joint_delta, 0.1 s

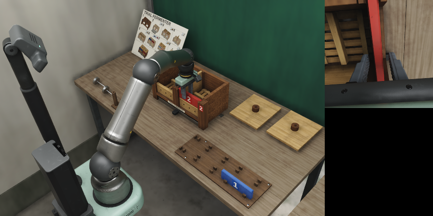R joints -4 40 16 80 -12 62 112, 622 149 154, 0 0 -100, -100 -1 0, 36. Torso joints 504. Base. Camera -275 -809 1234, 45 60 -66, 74 -66 -9

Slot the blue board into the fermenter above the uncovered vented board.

R522472518495499534492500 B500500500
